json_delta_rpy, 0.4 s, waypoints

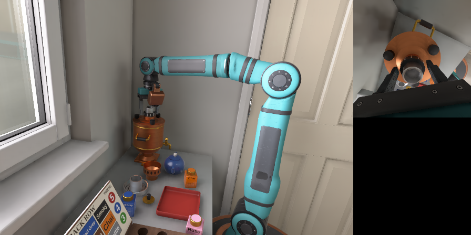R 610 65 260, 0 0 -100, -46 -89 0, 70. Camera -66 806 558, 54 -79 -30, -81 -58 8

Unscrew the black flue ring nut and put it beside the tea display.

{"arm": {"position": {"x": -0.1, "y": -0.8, "z": 0.5}, "rotation": {"roll": 0.3, "pitch": 0.0, "yaw": -55.1}}}
